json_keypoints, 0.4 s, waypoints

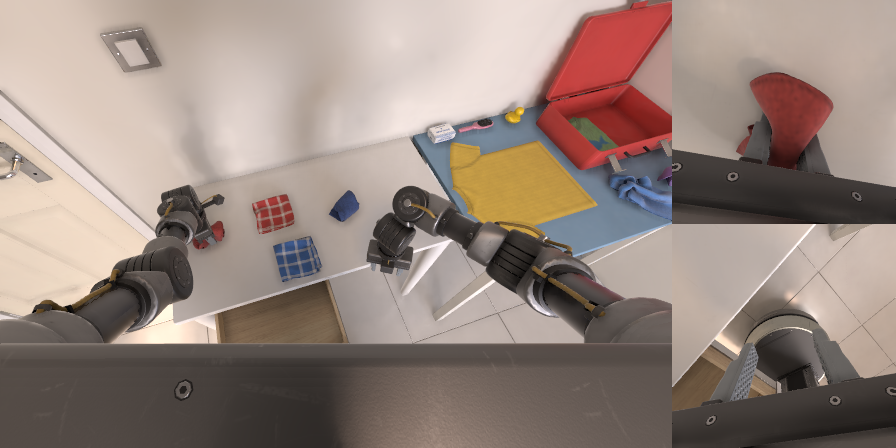R 426 -144 832, -2 -6 -100, -25 -97 7, 60. L 555 405 777, 0 0 -100, -85 -52 0, 23. Base. Head 0 60. Camera 117 0 1622, 50 0 -87, 0 -100 0
{"right": {"points": [428.3, -136.5, 951.8, 435.8, -105.3, 829.5, 416.0, -182.5, 834.7]}, "left": {"points": [555.0, 405.2, 896.7, 537.0, 393.8, 776.7, 573.3, 416.1, 776.7]}, "base": [0.0, 0.0, 0.000], "head": [0.000, 1.046]}

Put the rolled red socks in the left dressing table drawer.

{"right": {"points": [427.4, -138.4, 952.0, 435.4, -106.2, 829.9, 415.7, -183.5, 834.4]}, "left": {"points": [552.6, 404.0, 923.9, 536.6, 393.4, 803.9, 569.5, 413.4, 803.9]}, "base": [0.0, 0.0, -0.001]}
